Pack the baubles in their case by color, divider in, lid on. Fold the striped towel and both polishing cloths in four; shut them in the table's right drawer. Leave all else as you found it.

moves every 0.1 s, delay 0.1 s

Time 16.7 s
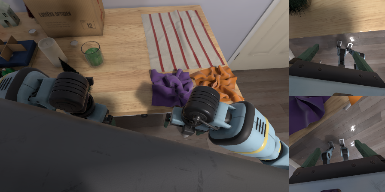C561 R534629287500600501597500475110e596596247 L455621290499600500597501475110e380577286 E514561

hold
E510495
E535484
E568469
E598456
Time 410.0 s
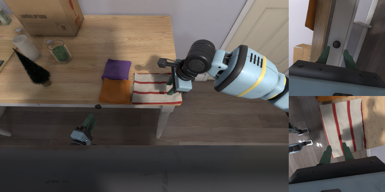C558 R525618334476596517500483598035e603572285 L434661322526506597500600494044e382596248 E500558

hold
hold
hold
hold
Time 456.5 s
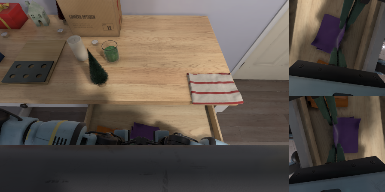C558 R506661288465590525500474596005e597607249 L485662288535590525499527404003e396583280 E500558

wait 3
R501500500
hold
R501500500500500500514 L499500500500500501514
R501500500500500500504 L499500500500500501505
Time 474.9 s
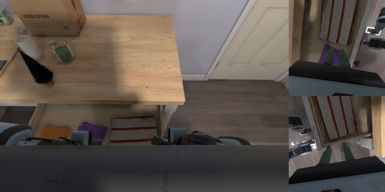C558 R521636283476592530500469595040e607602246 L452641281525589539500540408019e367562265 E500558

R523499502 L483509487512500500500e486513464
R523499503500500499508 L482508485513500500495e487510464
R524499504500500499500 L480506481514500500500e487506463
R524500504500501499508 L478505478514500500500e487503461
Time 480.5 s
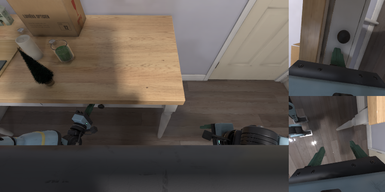C558 R556635286480593530500469595081e635573235 L429660341524507597500600493000e385590264 E500558

L498500472499500500508
L497500464498500500500
L496498463
L496498462499500500504
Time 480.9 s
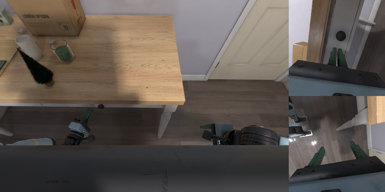C558 R556635286479593530500469595081e635573235 L428660327524509597500600491006e380589258 E500558

L496497462497501500527e486493486
L495496461493501500500e481486487
L493494461489500500532e477480485
L492491459486500500500
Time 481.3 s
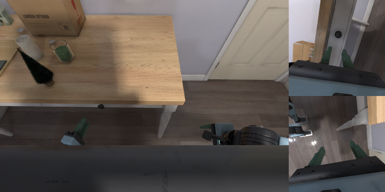C558 R556635286479593530500469595081e635573235 L426658309524519595500598481047e371583252 E500558

L490487459486500500533
L489485457486501500500
L489483460487501500500
L493488476492500500500
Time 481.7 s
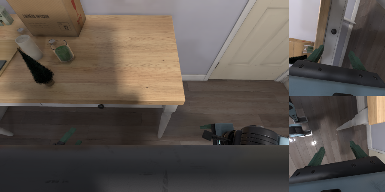C558 R556635286480593530500469595081e635573235 L421651291524539589499592460080e360570242 E500558

L498496492497500500500
hold
hold
E502499
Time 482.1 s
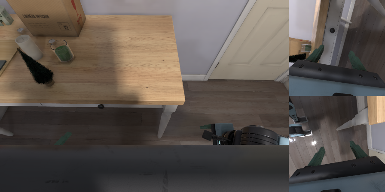C558 R556635286480593530500469595081e635573235 L421650289524541588499591457080e359568240 E500558

E518488
E546468
E580444
E609423
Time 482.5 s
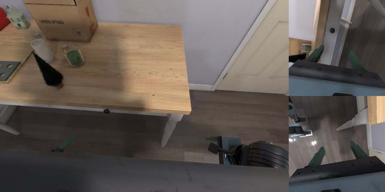C551 R563637274485593533515469594081e633575211 L430652299538541583493591458080e362570260 E509552

E626411
E626411
E611422
E581443
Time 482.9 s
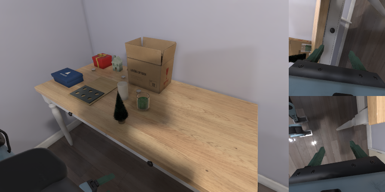C530 R577645230504593536561469573081e605584140 L474661319575541552473591468080e396578320 E539531

hold
hold
hold
hold
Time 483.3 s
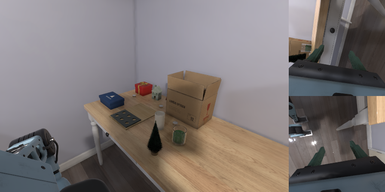C523 R576648217509593535571469563081e590587123 L489663320582541540468591472080e412581334 E549524

hold
hold
hold
hold
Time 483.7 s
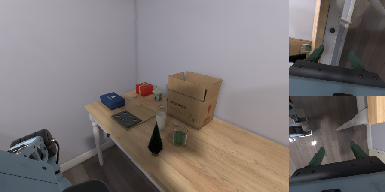C523 R576648216509593535572469563081e590587123 L489663320582541539468591473080e412581334 E549524

hold
hold
hold
hold
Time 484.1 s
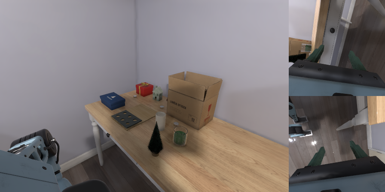C523 R576648216509593535572469563081e590587123 L489663320582541539468591473080e412581334 E549524

done
